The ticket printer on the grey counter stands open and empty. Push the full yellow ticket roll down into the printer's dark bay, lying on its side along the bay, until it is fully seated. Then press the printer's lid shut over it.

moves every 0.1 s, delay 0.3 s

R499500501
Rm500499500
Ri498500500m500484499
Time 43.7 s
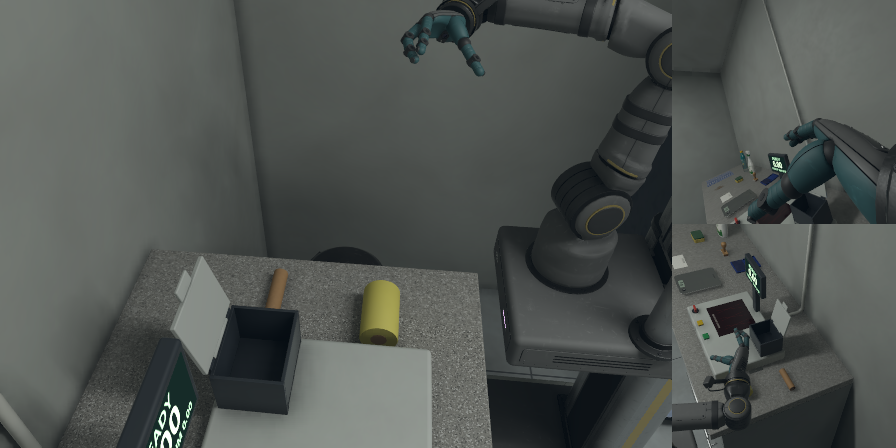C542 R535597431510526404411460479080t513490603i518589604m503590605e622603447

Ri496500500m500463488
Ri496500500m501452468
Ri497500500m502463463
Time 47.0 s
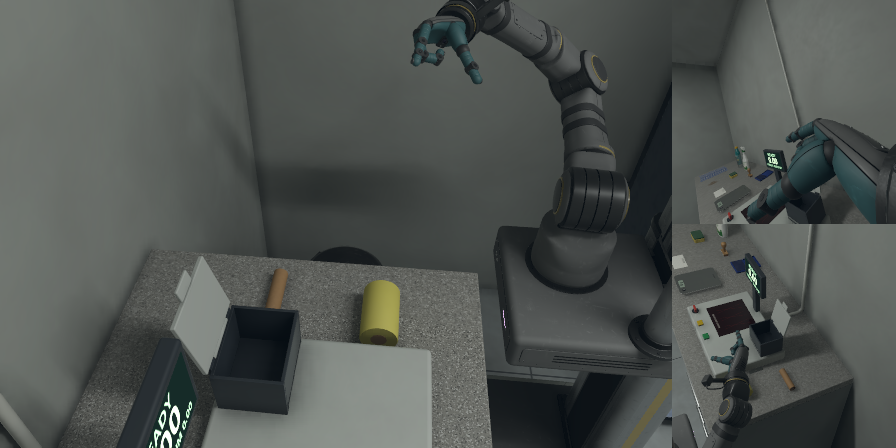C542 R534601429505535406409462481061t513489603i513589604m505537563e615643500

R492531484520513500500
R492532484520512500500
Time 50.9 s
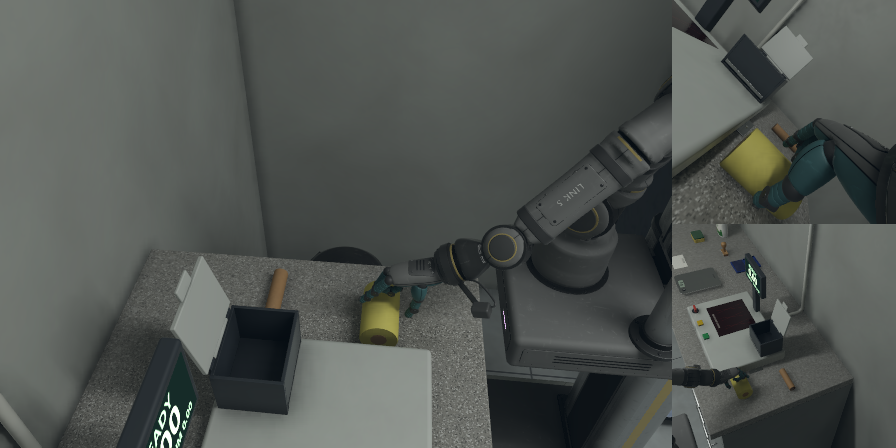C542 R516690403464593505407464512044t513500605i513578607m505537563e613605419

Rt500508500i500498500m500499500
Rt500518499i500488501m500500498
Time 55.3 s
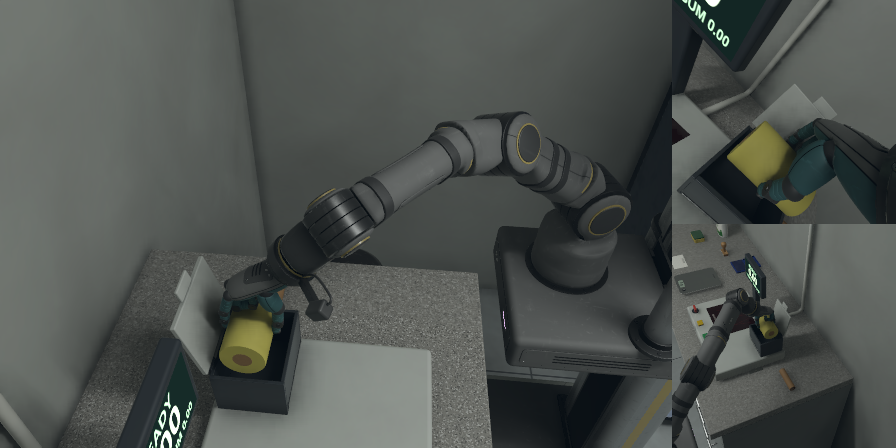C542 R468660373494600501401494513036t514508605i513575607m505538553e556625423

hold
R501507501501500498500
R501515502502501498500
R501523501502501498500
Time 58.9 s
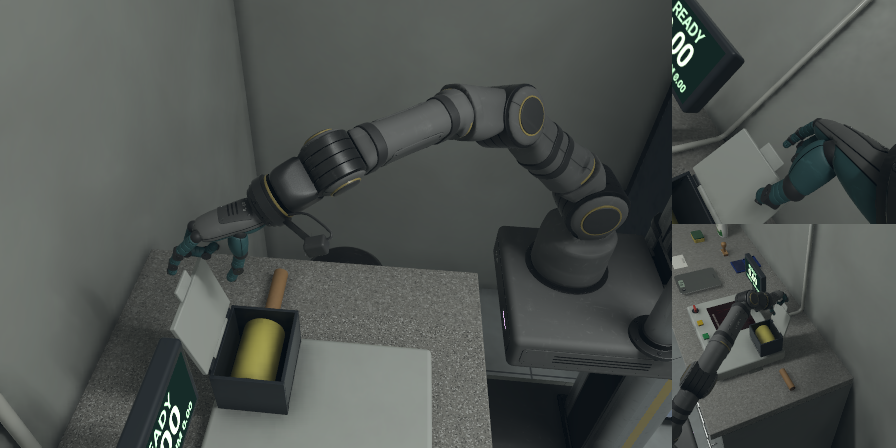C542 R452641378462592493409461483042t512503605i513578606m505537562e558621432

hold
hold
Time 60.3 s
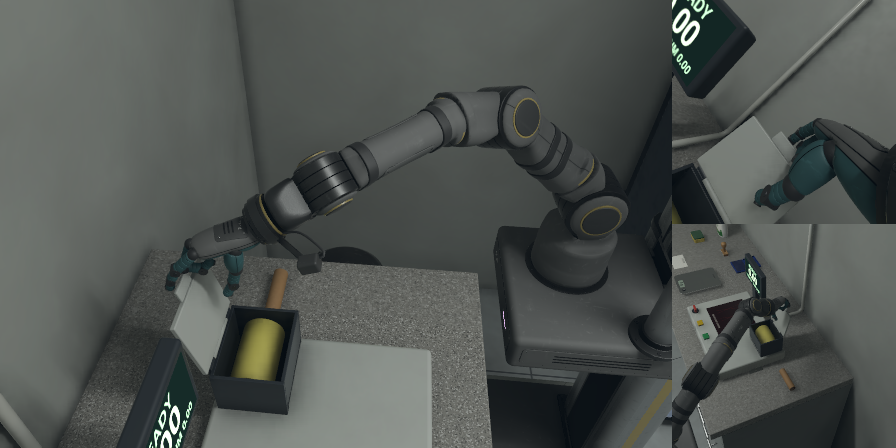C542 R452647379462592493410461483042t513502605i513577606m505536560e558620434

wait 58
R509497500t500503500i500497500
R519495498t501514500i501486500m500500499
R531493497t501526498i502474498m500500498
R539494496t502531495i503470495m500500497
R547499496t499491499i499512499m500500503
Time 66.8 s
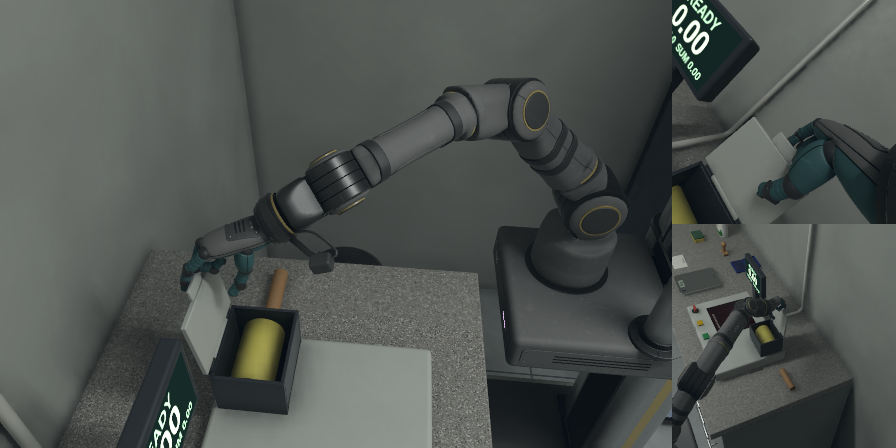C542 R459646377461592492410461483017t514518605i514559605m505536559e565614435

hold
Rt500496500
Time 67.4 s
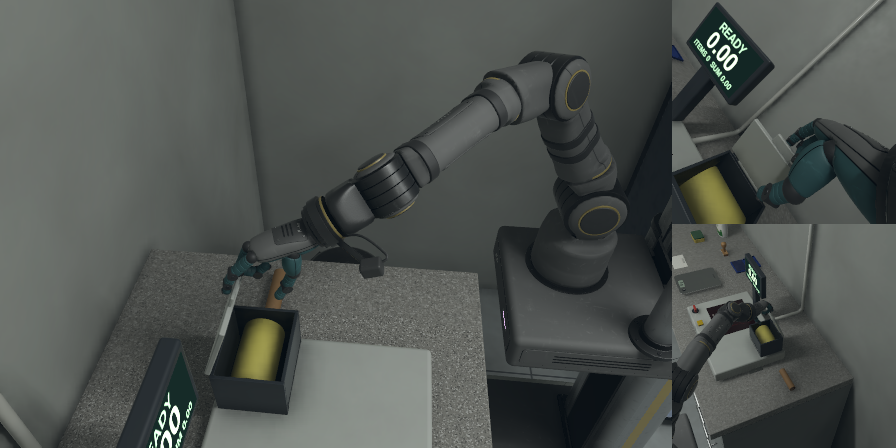C542 R470646376462592492410461483039t512504604i513575606m505536562e573609435

R531514497501500496500
R538522496501500493500
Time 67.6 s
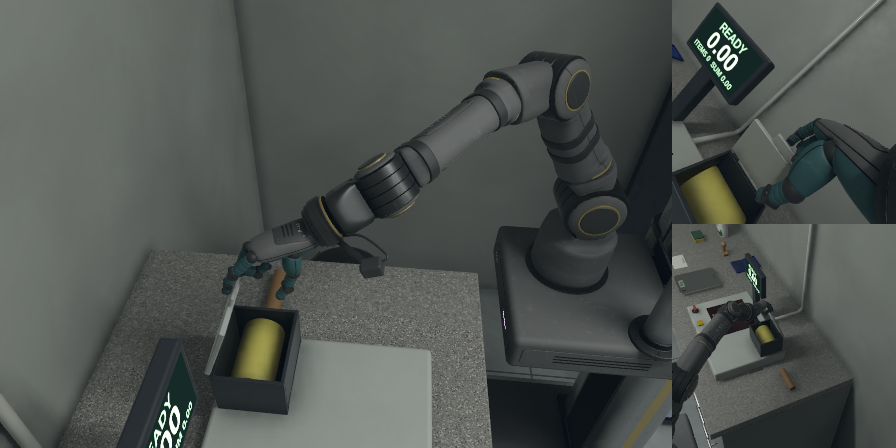C542 R471646376462592493410461483039t513504604i513575606m505536562e574609435

R539532496502500491500
R535537497502500490500
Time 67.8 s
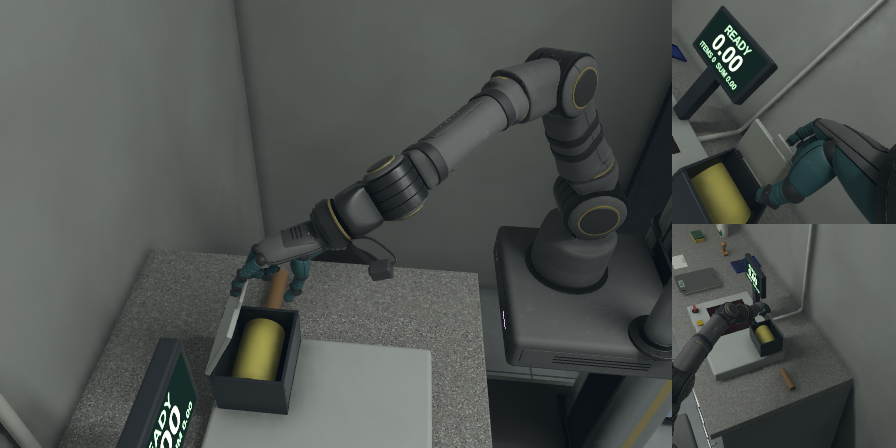C542 R476648375463593493409462483039t513504604i513575606m505536562e577607435

R525538498502500491500
R516534499502500493500
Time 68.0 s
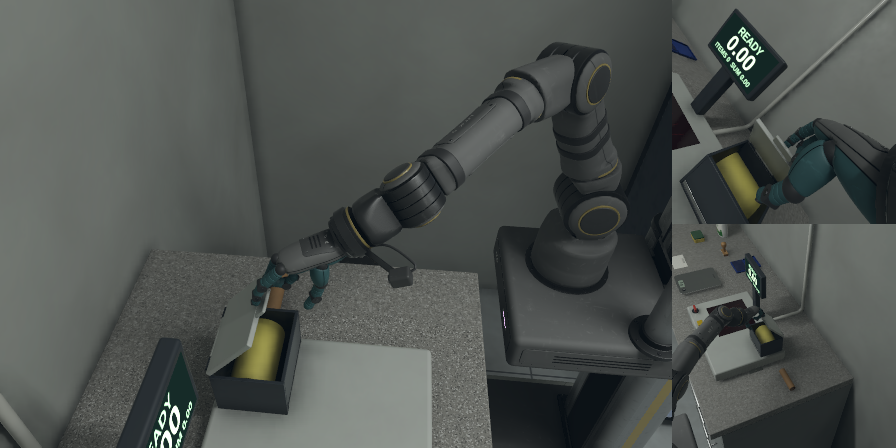C542 R483653374467594493407467482039t513504604i513575606m505536562e581605435

R508528500501500495500
R503522500
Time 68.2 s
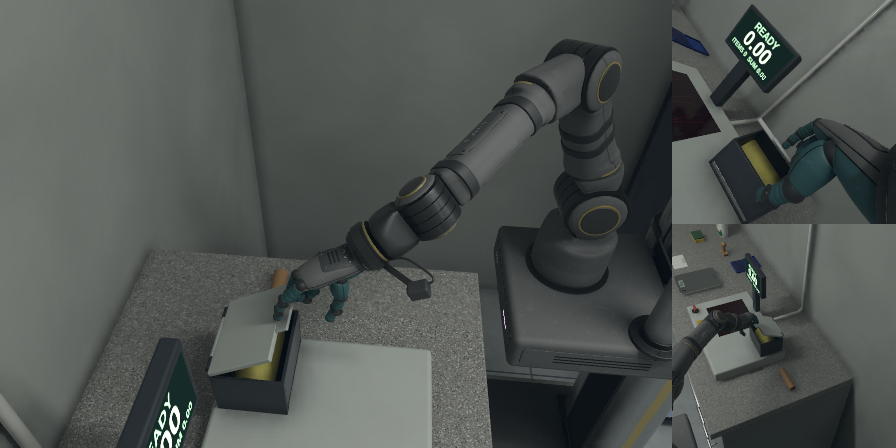C542 R488660374472596495406472482039t513504604i513575606m505536562e582605435

R501518501500500497500
R499515501
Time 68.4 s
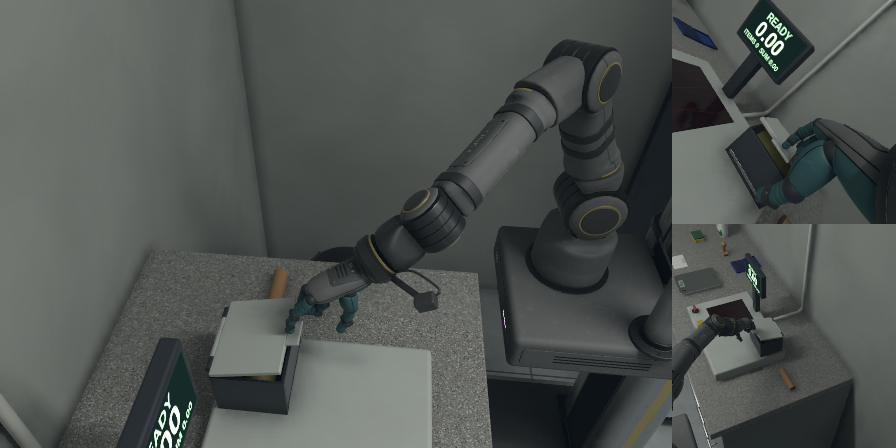C542 R490665373476597496405475482039t513504604i513575606m505536562e582605434

R499513501i500499500
Ri500497500
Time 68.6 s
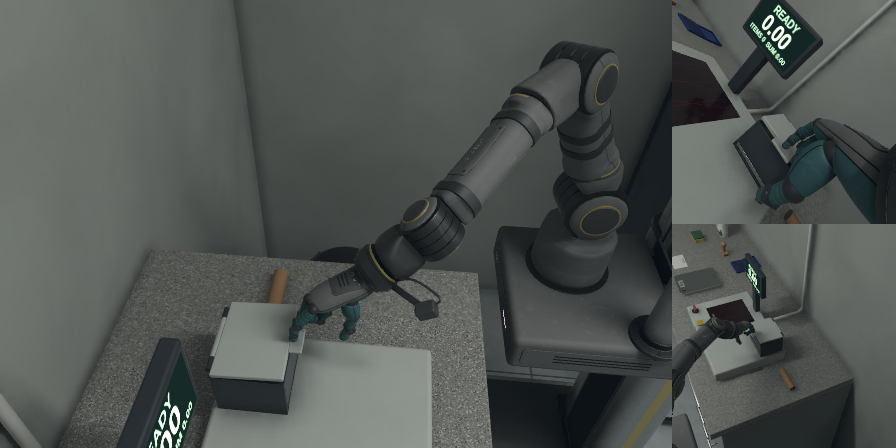C542 R491668373476597495405476482040t513504604i512576605m505536562e581605434

Ri501496500
Ri501495501
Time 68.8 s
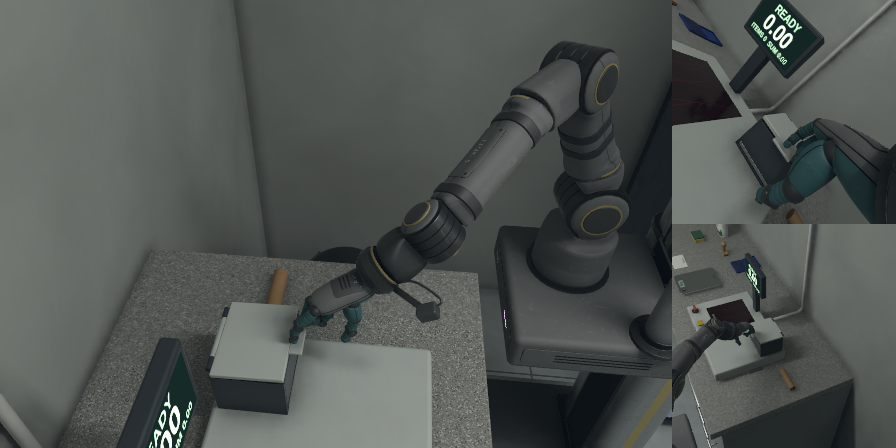C542 R491669373476597495405475482041t513504604i512578605m505536562e581605434

hold
R497506501t500497500i501497501
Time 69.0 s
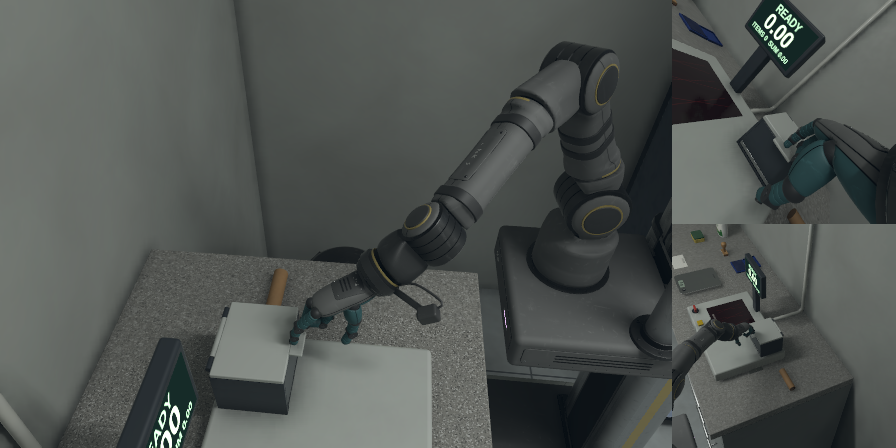C542 R491669373476597495405475482041t513504604i512578604m505536562e581605434

R497500501501500498500
R497493501t500496500i501499501
R498486501500500499500t500497500i501500501
R500479501500500501500i501502501
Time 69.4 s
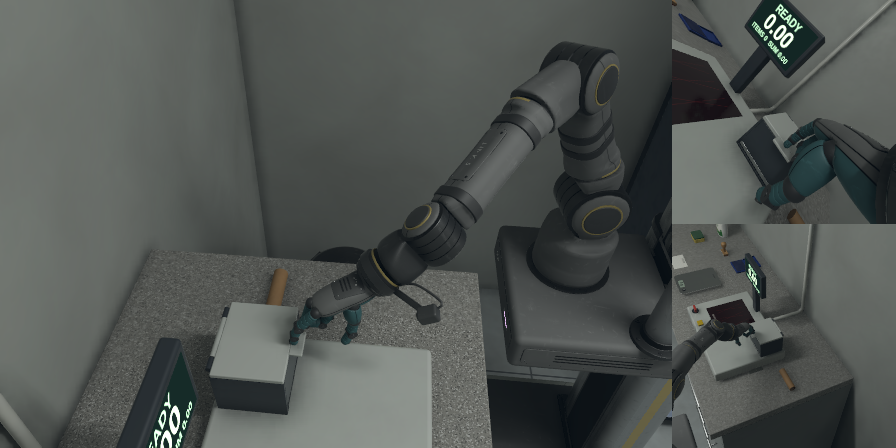C542 R491669373476597495405475482042t513503604i512578605m505536562e581606434

R502475502500500502500t500496500i500505500
R504474502500500503500
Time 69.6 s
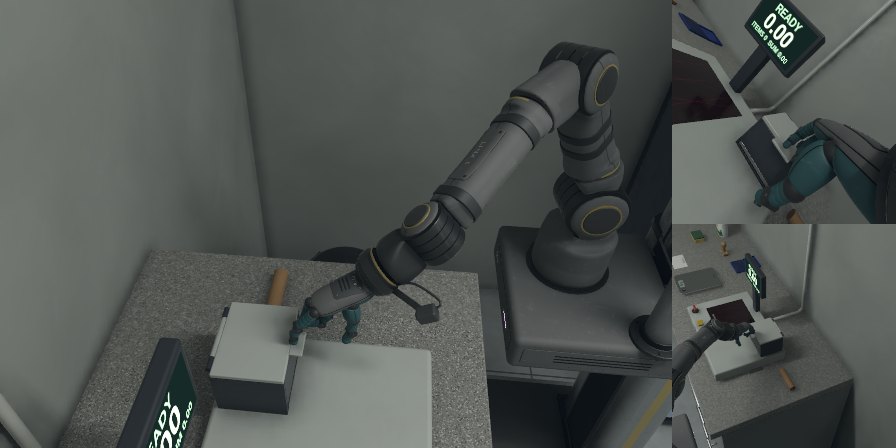C542 R490668373476597496405476482043t513501604i513576606m505536562e581605434

R506473502499500503500t500495500i499506499
R508471503499500504500
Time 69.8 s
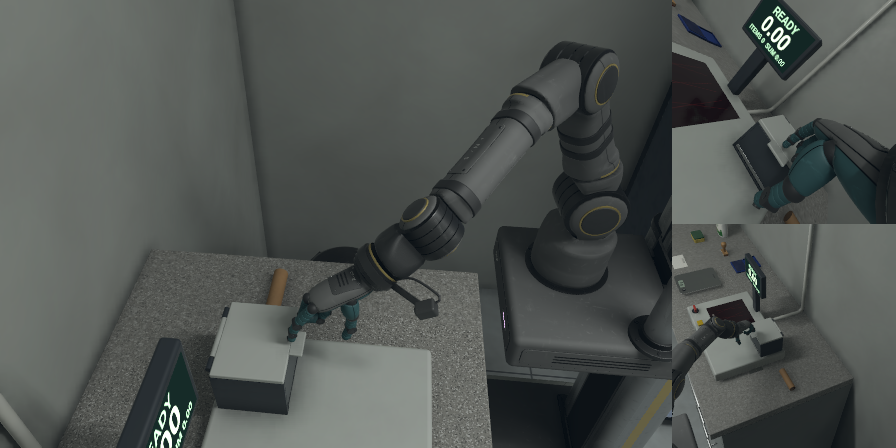C542 R490665373476597495405475482045t513499604i513578606m505536562e583605434

R510470504499500504500t500495499i500505499
R511469504499500505500t500497499
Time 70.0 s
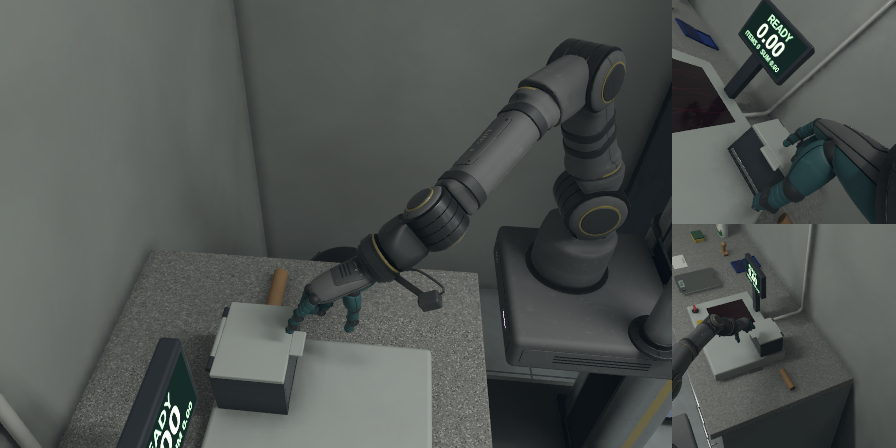C542 R491660373474596495405474482050t512496604i513581606m505536562e585604435

R511472503499500504500t500496499i500504499
R510476503499500504500
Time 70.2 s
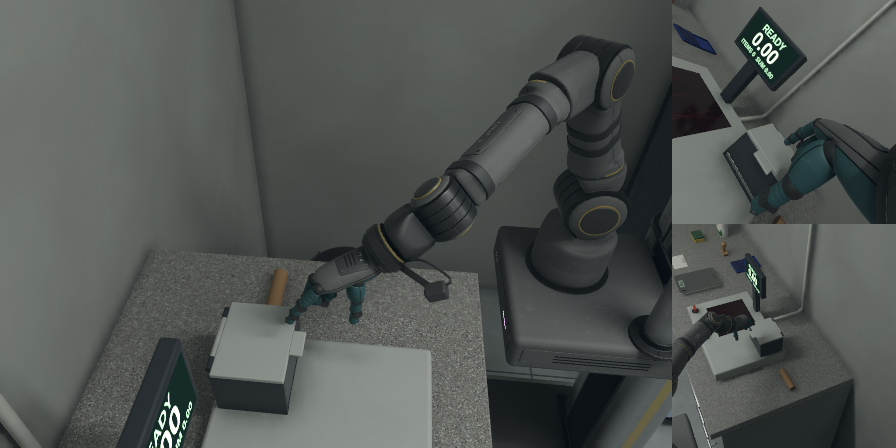C542 R493655374472596495406471482054t512494604i513585605m505536562e589603435

R506485502
hold
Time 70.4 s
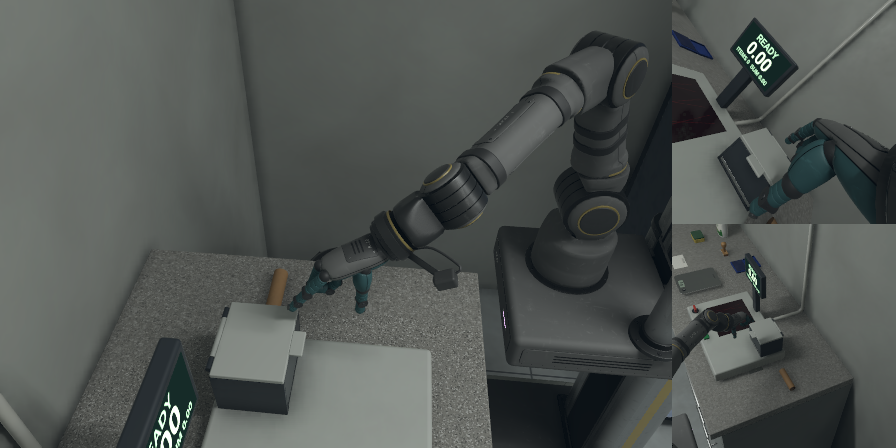C542 R494650374469595494407468482057t512492604i513587605m505536562e593602434

R500498501
hold
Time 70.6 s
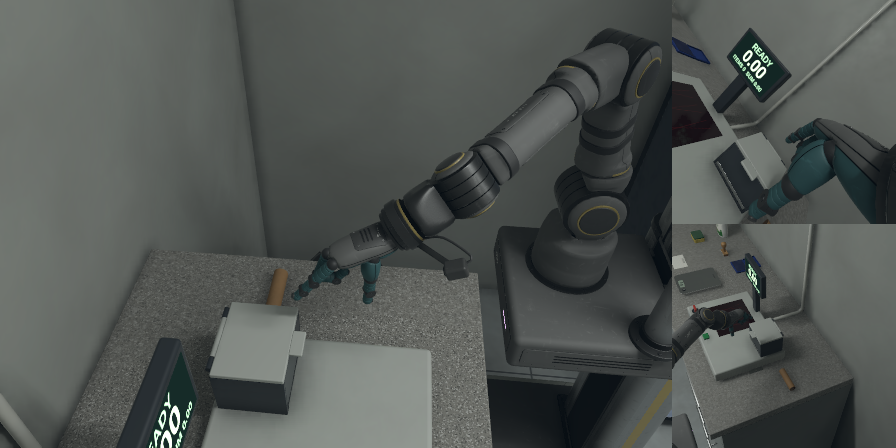C542 R496646374467594494408466482060t512490603i513588604m505536562e596601434

hold
hold
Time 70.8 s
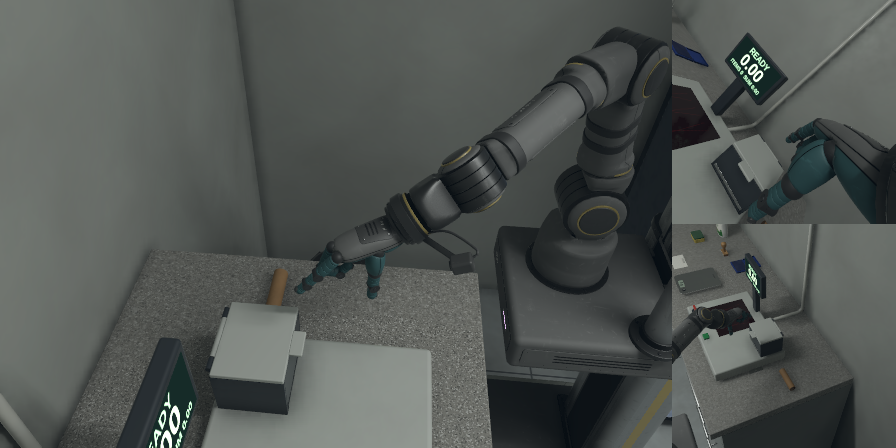C542 R497645374466594494408466482060t512489603i513588604m505536562e596601434

hold
R499500501
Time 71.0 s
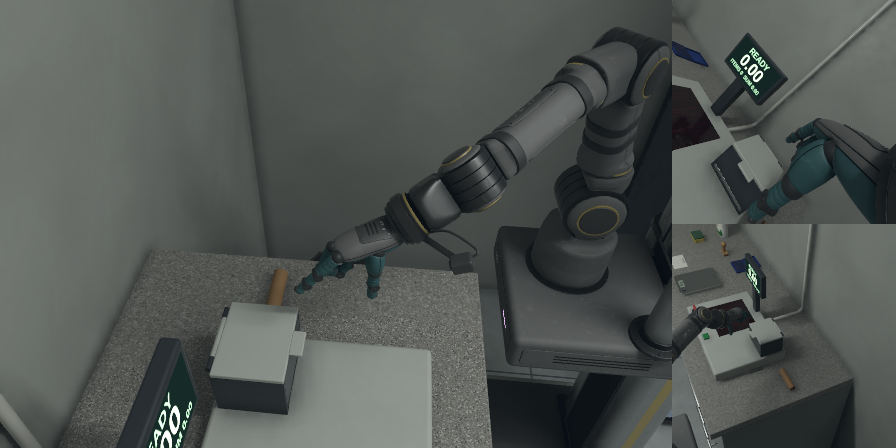C542 R497645374466594494408466482060t512489603i513588604m505536562e597601434

hold
hold
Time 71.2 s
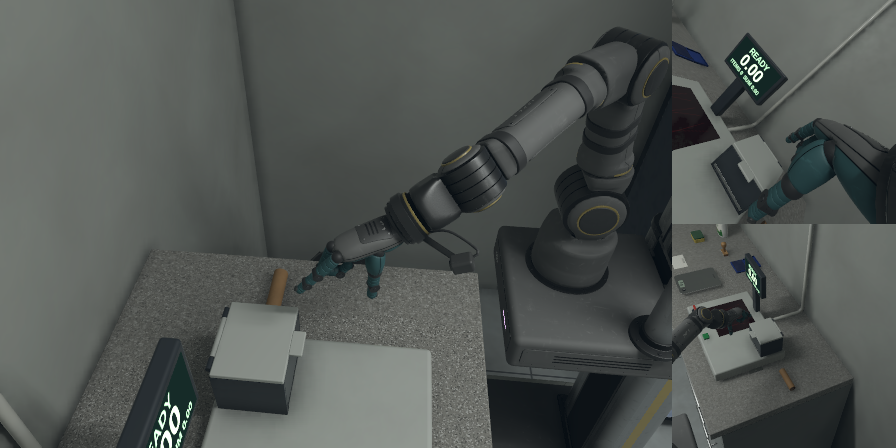C542 R497645374466594494408466482060t512489603i513588604m505536562e596601434

R499500501
hold
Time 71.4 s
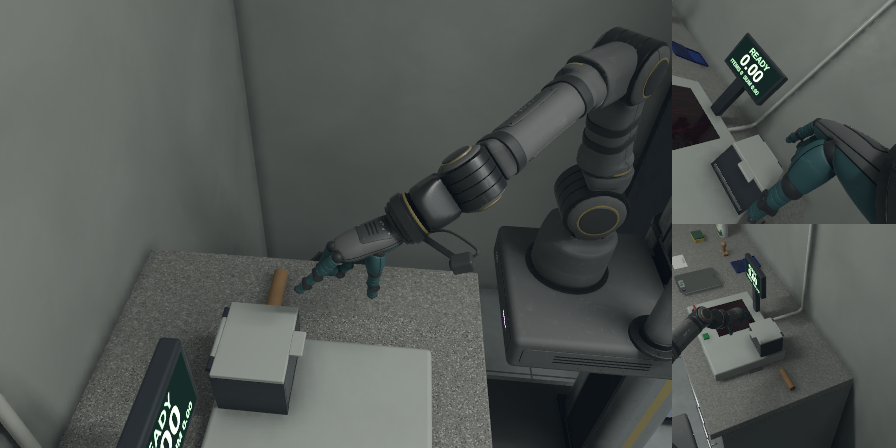C542 R497645374466594494408466482060t512489603i513588604m505536562e596601434

hold
hold
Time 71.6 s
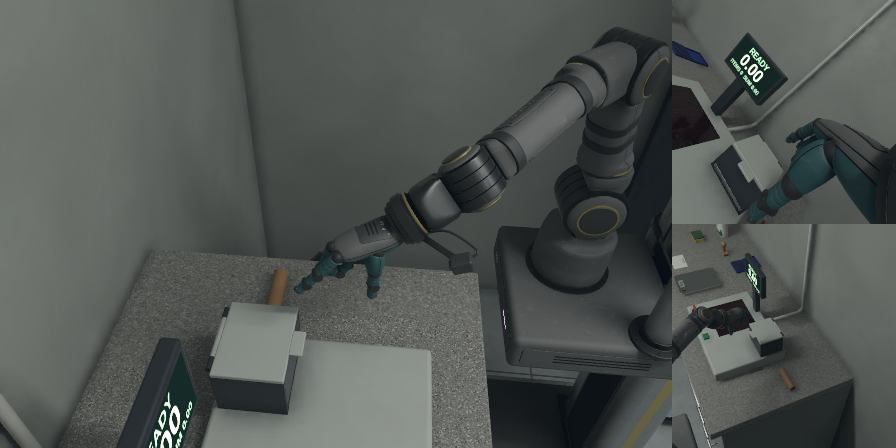C542 R496645374466594494408466482060t512489603i513588604m505536562e596601434

done
